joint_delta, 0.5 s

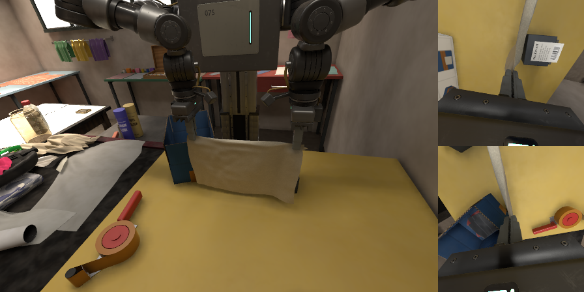R joints 102 11 -110 115 -69 3 -73, 434 -80 1049, 0 0 -100, 100 -8 0, 2. L joints 103 32 -114 117 -70 3 79, 461 227 1050, 0 0 -100, -100 7 0, 2. Torso joints 863. Base. Camera 957 141 1366, -81 -22 -54, -20 98 -8

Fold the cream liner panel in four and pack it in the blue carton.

R500498500498499500500499 L499501500498501500492499 B500500500
